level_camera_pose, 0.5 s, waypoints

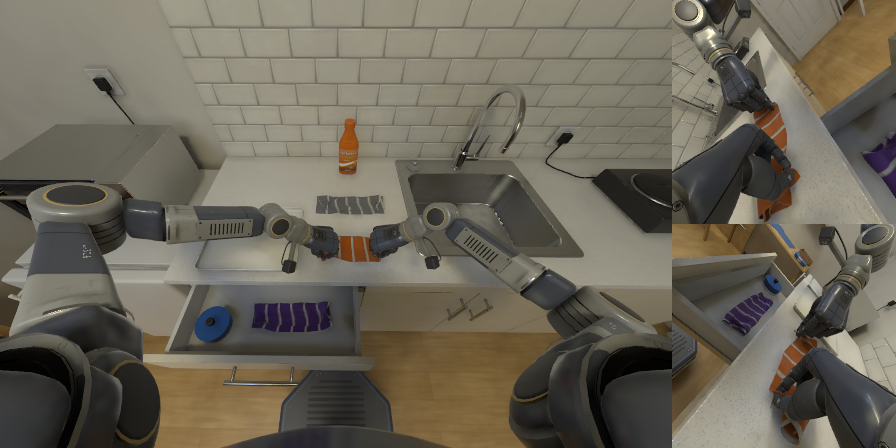R 134 609 357, 0 99 15, -100 0 1, 0, tips 15 38 125, 16 52 126, 7 44 65, -10 41 58, -21 40 52. L -31 609 354, -2 99 15, -100 0 -9, 0, tips 16 -39 123, 17 -54 124, 7 -45 63, -10 -43 56, -22 -42 51. Base. Head 0 52. Camera 1539, 0 79 62, 100 0 0
R534652339500599515400500501000t500500500i500500500m500500500r500500500l500500500 L492652338498599515400500491000t500500500i500500500m500500500r500500500l500500500 B500500500 E500500

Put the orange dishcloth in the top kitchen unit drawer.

R534645341500599515400500501000t503522491i505477489m500501498r499501498l500501499 L492645341499599515400500496000t500496499i501505499l501500501
